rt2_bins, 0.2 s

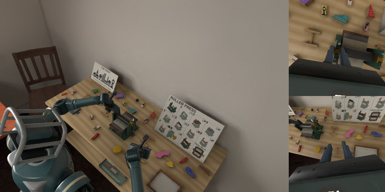R 452 -273 272, 65 25 -72, 36 -93 0, 32. L 618 126 137, 43 -1 -90, 1 -100 1, 20. Base. Camera -66 -662 1298, 57 44 -69, 65 -76 5

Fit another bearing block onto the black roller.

0 128 128 128 128 128 128 181 128 128 127 128 129 128 181 128 128 128
